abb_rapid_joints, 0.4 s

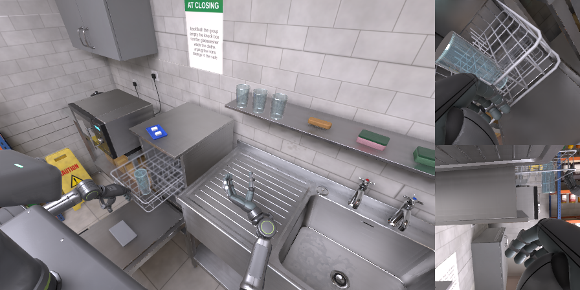R joints 21 -2 88 96 -53 141, 716 -24 250, 66 39 64, -11 90 -43, 89, tips 18 2 148, 25 109 149, 4 109 149, -15 109 144, -32 110 129. L joints -14 51 113 35 -59 6, 437 562 -9, -4 20 -98, -99 12 7, 86, tips 18 -3 148, 25 -107 149, 5 -107 149, -15 -108 145, -33 -110 128. Torso joints 871. Camera 95 -263 913, 70 40 -59, 49 -87 -1
T_ROB_R: MoveAbsJ [20.7,-1.5,87.5,95.7,-52.9,141.4], vmax, fine, tool0;
T_ROB_R: g_MoveTo 88.6;
T_ROB_R: Set_thumb [17.6,2.4,148.0];
T_ROB_R: Set_index [25.1,108.8,149.2];
T_ROB_R: Set_middle [4.3,108.9,149.2];
T_ROB_R: Set_ring [-15.2,109.4,144.3];
T_ROB_R: Set_little [-32.3,109.9,128.6];
T_ROB_L: MoveAbsJ [-14.0,51.4,112.8,35.3,-59.4,6.3], vmax, fine, tool0;
T_ROB_L: g_MoveTo 86.0;
T_ROB_L: Set_thumb [18.1,-3.5,147.9];
T_ROB_L: Set_index [25.1,-107.4,149.3];
T_ROB_L: Set_middle [4.9,-107.2,149.3];
T_ROB_L: Set_ring [-15.1,-108.0,144.6];
T_ROB_L: Set_little [-32.6,-110.2,128.2];
Set_torso [871.4];

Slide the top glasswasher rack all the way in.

T_ROB_R: MoveAbsJ [20.7,-1.5,87.6,95.7,-53.0,141.4], vmax, fine, tool0;
T_ROB_R: g_MoveTo 88.5;
T_ROB_R: Set_thumb [17.7,2.5,148.0];
T_ROB_R: Set_index [25.1,109.0,149.2];
T_ROB_R: Set_middle [4.3,109.6,149.1];
T_ROB_R: Set_ring [-15.2,109.0,144.3];
T_ROB_R: Set_little [-32.4,111.5,128.7];
T_ROB_L: MoveAbsJ [-1.8,44.2,103.3,34.6,-61.6,-0.2], vmax, fine, tool0;
T_ROB_L: g_MoveTo 86.7;
T_ROB_L: Set_thumb [18.2,-3.6,147.9];
T_ROB_L: Set_index [25.1,-107.6,149.3];
T_ROB_L: Set_middle [4.6,-108.7,149.3];
T_ROB_L: Set_ring [-15.1,-108.2,144.6];
